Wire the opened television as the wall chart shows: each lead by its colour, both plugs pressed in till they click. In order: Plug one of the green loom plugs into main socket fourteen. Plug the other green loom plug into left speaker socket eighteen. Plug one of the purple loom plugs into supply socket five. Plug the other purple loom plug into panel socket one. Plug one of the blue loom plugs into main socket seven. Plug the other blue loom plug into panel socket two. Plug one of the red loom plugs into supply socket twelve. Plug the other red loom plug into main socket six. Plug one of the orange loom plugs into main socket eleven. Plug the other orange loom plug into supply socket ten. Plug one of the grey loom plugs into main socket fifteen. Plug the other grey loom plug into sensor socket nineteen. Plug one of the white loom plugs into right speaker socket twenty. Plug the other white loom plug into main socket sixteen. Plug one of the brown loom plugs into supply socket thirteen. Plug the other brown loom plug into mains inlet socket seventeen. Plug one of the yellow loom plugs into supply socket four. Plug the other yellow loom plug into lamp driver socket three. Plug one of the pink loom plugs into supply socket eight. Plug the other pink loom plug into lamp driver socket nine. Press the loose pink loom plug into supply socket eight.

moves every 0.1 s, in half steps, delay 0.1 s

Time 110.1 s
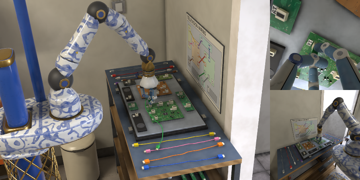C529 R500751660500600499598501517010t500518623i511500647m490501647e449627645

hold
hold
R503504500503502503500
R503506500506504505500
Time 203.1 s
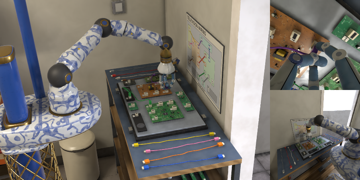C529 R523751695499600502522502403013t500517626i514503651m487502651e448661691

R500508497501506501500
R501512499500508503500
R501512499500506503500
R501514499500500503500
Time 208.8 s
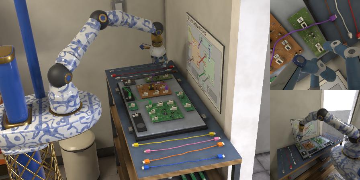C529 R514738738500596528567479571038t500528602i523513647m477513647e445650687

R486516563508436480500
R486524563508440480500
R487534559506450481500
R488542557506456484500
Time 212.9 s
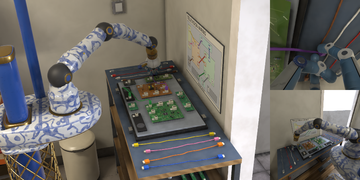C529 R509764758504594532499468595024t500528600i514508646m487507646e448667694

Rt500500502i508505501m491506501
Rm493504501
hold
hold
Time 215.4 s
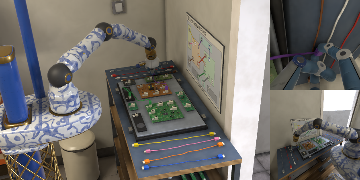C529 R508764761506593536517463591023t500528602i513506649m486507649e447668695

Ri486495495m514494495
hold
Ri488498496
hold
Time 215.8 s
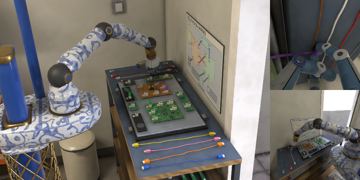C529 R508764761506593536517463591022t500528602i512504649m486507650e447668695

hold
R499490499
R499474499
R500466500
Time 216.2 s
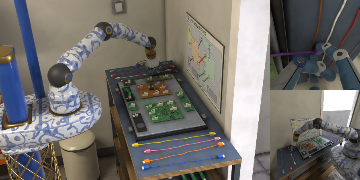C529 R508762761506593536517463591021t500528602i512504650m486505650e447667695

R500468500
R500480500
hold
hold
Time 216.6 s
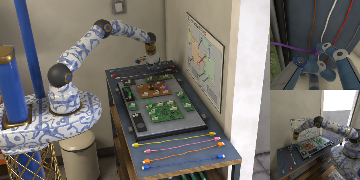C529 R508757761506593536517463592021t500528602i513504650m486504650e446663694

hold
R503492494502506504500
R504480487503514508500
R507466477505526513500
R510452468508536518500
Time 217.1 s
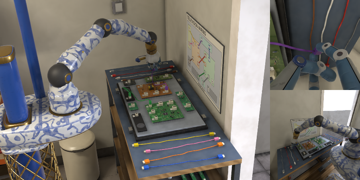C529 R509754759504593537526463589021t500528602i513504650m486504650e446662693

R511444461511544524500
R514442456513550528500e500458473
R516450453510552531500
R516460453510550531500
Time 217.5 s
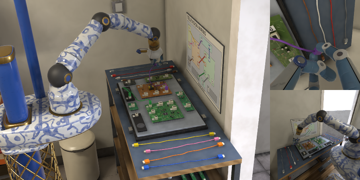C529 R512742750502590544561465570021t500528602i513504650m487504649e446652687

R516474450510550531500
R516482447508550532500
R518488448509548535500
R519490447509548535500
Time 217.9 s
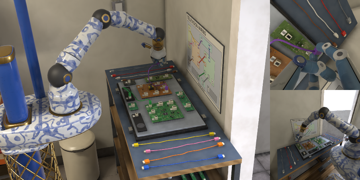C529 R516736738498586551592482534021t500528602i513504650m487504649e449646679

R517490445509548535500
R516488447507548536500
R518490448507546536500e516498479
R519490447506546538500
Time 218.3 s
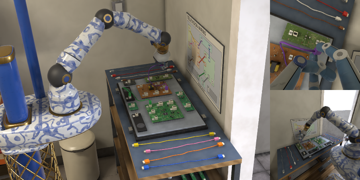C529 R519734728495582557600505502021t500528602i513504650m487504649e452644674

R516490447505546539500
R517492445505546539500
R519496444506544541500
R521502438506544541500
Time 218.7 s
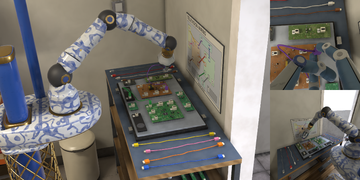C529 R523732716492578562588535468021t500528602i513504650m487504649e456644669

R521506433505542542500
R520510431503542544500
R524514430503542544500e534528472
R525514428503540544500
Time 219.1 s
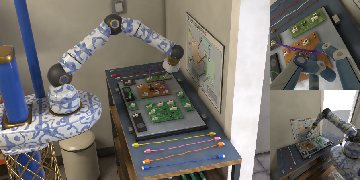C529 R528733701489572568557561445021t500528602i513504650m487504649e463647662

R522520431503536541500
R519526438501530534500
R515528451501522525500
R513528463501516517500
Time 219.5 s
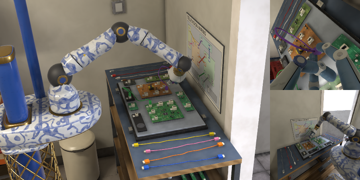C529 R533739686486567573520574436021t500528602i513504650m487504649e472656653

R507524474500510511500
R505514486
R503506494
R500502500500500500500
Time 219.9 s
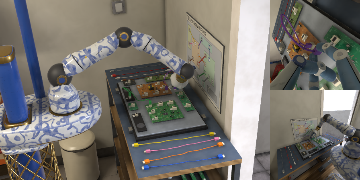C529 R534742682486566574513575435021t500528602i513504650m487504649e474660650

hold
hold
R508500500501502499500
R518502501504502498500
R530506503506502497500
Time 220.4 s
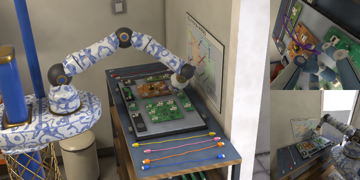C529 R535743682487566574513575435021t500528602i513504650m487504649e475660650

R538510503508504497500
R531512504508504497500
R520514505
R506512505503502497500
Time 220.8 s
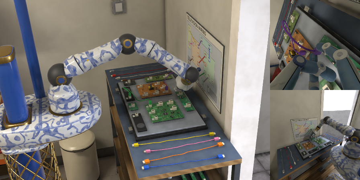C529 R543745683489562578513578439021t500528602i513504650m487504649e479668646

R497508503
hold
R500502500
hold
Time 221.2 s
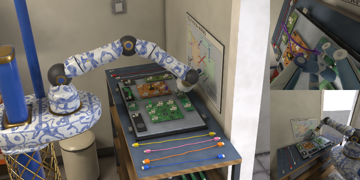C529 R543746684490561578513579440021t500528602i513504650m487504649e479668646

R500500500
hold
hold
R497502503
R494504503
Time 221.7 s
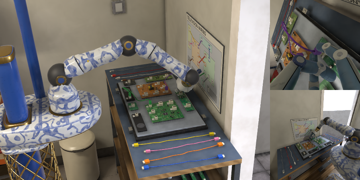C529 R543747684491561578513579440021t500528602i513504650m487504649e479669647

R494506503
R496506502
R496504502
R496504502
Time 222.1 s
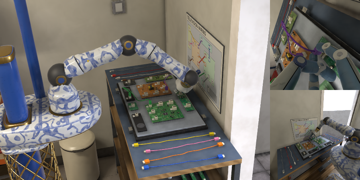C529 R542748685491561578513579440021t500528602i513503650m487503649e478668647

R499506501e500508508
R500506500
R500506500
R500506500
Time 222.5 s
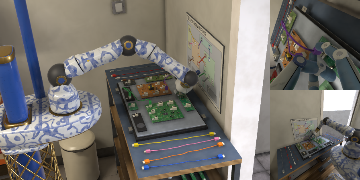C529 R542749685491561578513579440020t500528602i513502649m487502649e478669648

hold
hold
R500502500492500500500
R500500503482500499500
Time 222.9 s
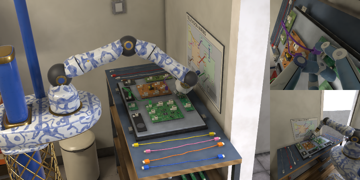C529 R542749685491562578513578439020t500528602i513501649m487501649e478669648

R500500506472500498500
R500500506463500496500
R500502506456500495500
R500502506453500495500
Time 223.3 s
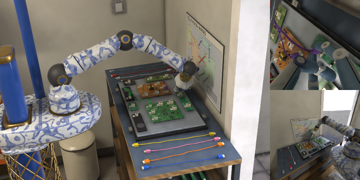C529 R542749685492578562515562423020t500528602i513501649m487501649e475665655

R500502506452500494500
R500504506452500494500
R500502506452500496500
R500502508453500495500
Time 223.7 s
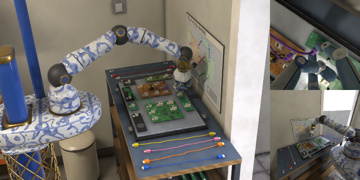C529 R542750686495595532517532407020t500528602i513501649m488500648e469663667

R500504508456500495500
R499504507459500495500
R500504503471500496500e486530536
R500502503483500498500
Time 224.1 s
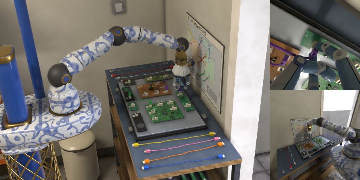C529 R542750686499600500518501402019t500528602i512502649m488501648e464669679

R500502500496500499500
R501502496507500501500
R501502496507500501500
R500502497503500500500
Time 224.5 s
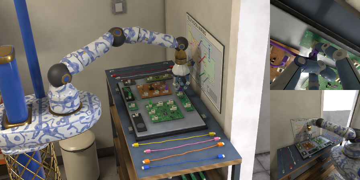C529 R542751686499600501518502402018t500528602i512503649m489501648e464669679

hold
hold
hold
hold
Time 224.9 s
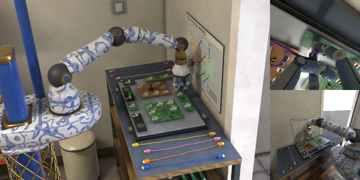C529 R542751686499600502518502402018t500528602i511503649m489501648e464669679

Rt500496508
Rt500489520
Rt500489520
Rt500492514
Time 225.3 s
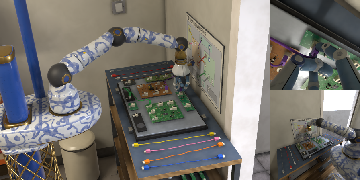C529 R542750686499600502518502402015t500522615i513503650m489501648e464669679

Rt500497504
hold
hold
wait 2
R500504497506492500500
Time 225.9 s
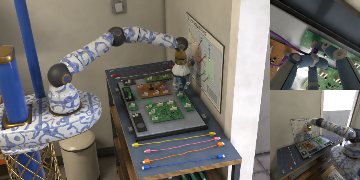C529 R542750686499600502518502402013t500518622i513502650m488500648e464669679

R500506497508484500500
R498508496507490498500
R500510497504498496500
R499512499
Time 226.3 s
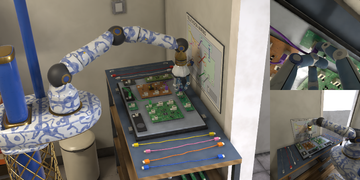C529 R542751686500600507525506403013t500518622i513502650m488500648e463666678

R499514499
R499514499501494499500
R499516499500488497500
R500516500
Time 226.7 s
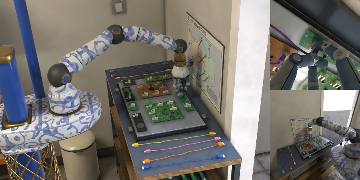C529 R542751686502600508526507404013t500518622i513502649m488500648e463666679

R500516500500498503500
R501518501498506509500
R503516500496512513500
R501512501
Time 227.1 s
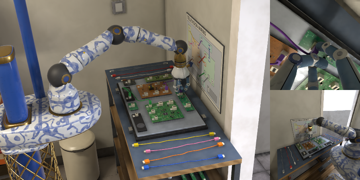C529 R542753686499600506527506404013t500518622i513503650m488500648e465669677

R500514500501500501500
R499516501503494494500
R499516501502492491500
R499516501500496497500
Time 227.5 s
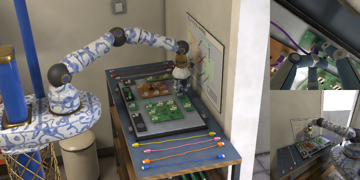C529 R542753686499600507527507404013t500518621i513503649m488500648e465668678

R500516500497502503500
R500516500
hold
R500512500500500503500
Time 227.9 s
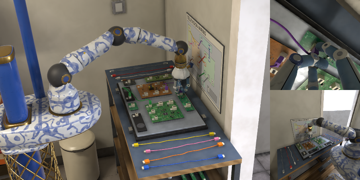C529 R542754686500600507528506404013t500518621i513503649m488500648e464668678

R500508500
R500508500
hold
hold
Rt500510487i508505500m492505500
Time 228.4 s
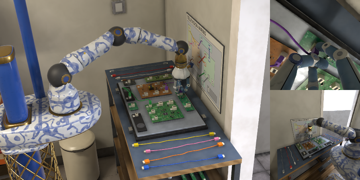C529 R542754686499600507528507404014t500518621i513503649m488500648e464668678

Rt500510486
R500508500t500509486i508505499m492505499
Rt500503491i508505499m492505499
Rt500501494i507506499m492508500
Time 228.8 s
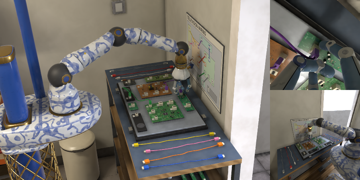C529 R542755686499600507527507404032t500528606i521508649m480505647e465669678

Ri504506499m495508500
hold
Ri500502499m500504500
Ri500501499
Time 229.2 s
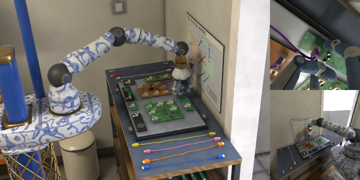C529 R542755686499600507527507404040t500529602i525513647m475513647e465669678

hold
Rm500501499
hold
hold
R501494493
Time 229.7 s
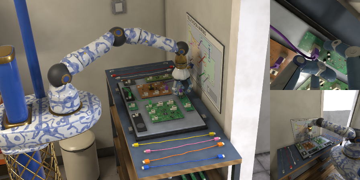C529 R542755686499600507527507404041t500528602i525514647m476514646e465669678

R504486487
R506468478
R507450474
R507424471
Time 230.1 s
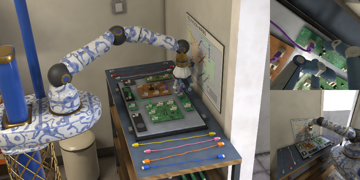C529 R543749683499600507527507404041t500529602i525514647m476514646e465667676

R507406469499496499500
R508402459500488494500
R510406444500478489500e485448478
R513426417498466479500e478440477
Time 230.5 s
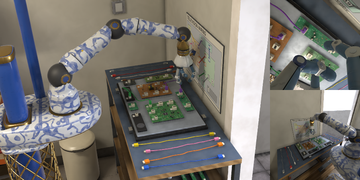C529 R545730674503600507534506406041t500528602i525514647m476514646e463657671

R518450392497456473500e477438468
R520474375494450471500e485446457
R524492367490450469500
R524502364487450469500
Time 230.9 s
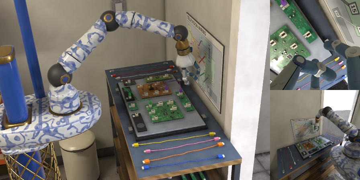C529 R550720650521597508564493423041t500529602i525514647m476514646e459644664

R522508363485452470500
R524510362483452468500
R524510364480454468500e512488419
R522510363477456468500e513496414
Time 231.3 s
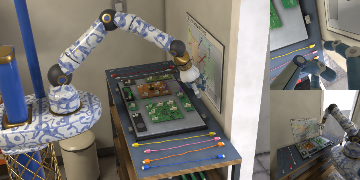C529 R557722616543590509583465457041t500529602i525514647m476514646e461637643

R524512364477456468500e514502405
R521518373479462473500
R521528389481468477500
R516542414485476481500
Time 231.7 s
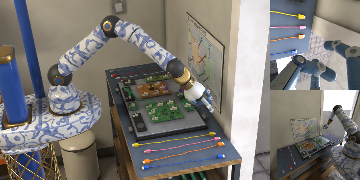C529 R561725591556582509583445486041t500529602i525514647m476514646e464638628

R514552431489484485500
R510560444492490488500
R511564450493492490500
R509566451494492492500
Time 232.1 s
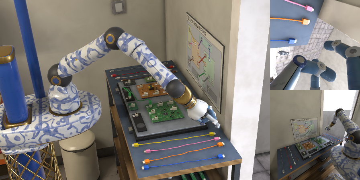C529 R564736576563577509578437500041t500529602i525514647m476514646e468645613

R511564453495492493500
R509560457495494493500e517556461
R508552464495496493500
R506536476496496496500
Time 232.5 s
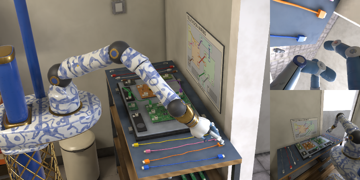C529 R566751565566574510574433507041t500528602i525514647m476514646e472659601

R504522484
R501512493500500497500
hold
hold
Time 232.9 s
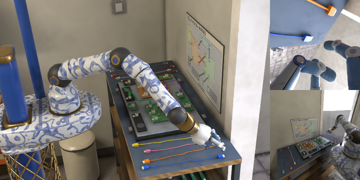C529 R567754563567573510573432509041t500529602i525514647m476514646e472662599

hold
hold
hold
R496494499
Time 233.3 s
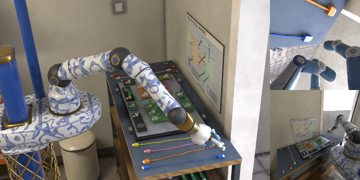C529 R567754563567573510573432509041t500529602i525514647m476514646e472662599

R491488498
R486474498
R482462499
R482454499
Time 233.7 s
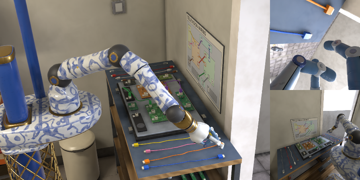C529 R565750562567573510573432509041t500529602i525514647m476514646e471659599

R483454498
R489462498
R496472499
R499486499
